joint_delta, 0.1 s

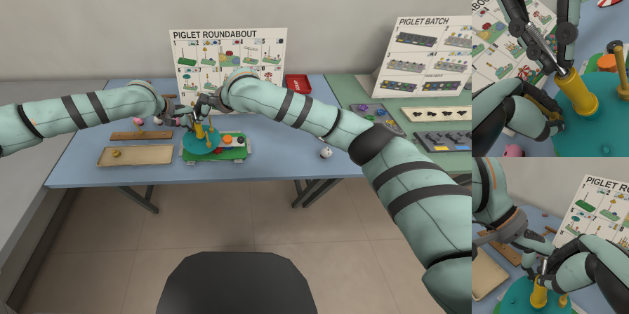R joints 79 27 -57 90 73 -63 86, 544 126 154, -19 55 -82, 94 33 1, 0, tips 12 32 104, 21 43 105, 5 44 106. L joints 78 64 -74 97 91 -46 39, 577 161 74, -9 -15 -98, -87 50 0, 7, tips 13 -28 104, 20 -47 106, 5 -49 105. Torso joints 192. Base. Head 1 46. Camera 171 3 518, 54 1 -84, 2 -100 0

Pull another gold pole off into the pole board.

R498497498496496503498500t502513496i498494498m500492497 L502503501501505498498493t502478491i497513495m500511495 B500500500
